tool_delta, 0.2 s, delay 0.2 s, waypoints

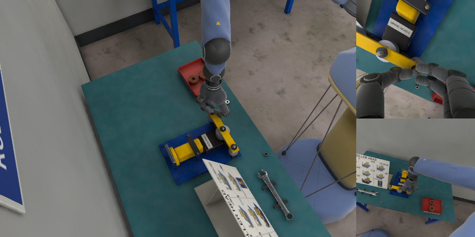R 56 1064 657, 0 100 0, -76 0 65, 5, tips 0 -17 159, 15 9 160, -15 10 160. Base. Camera 1182, -7 86 51, 100 8 0

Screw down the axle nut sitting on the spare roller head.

R500499501500501542495t500505498i500500500m500499498 B500500500
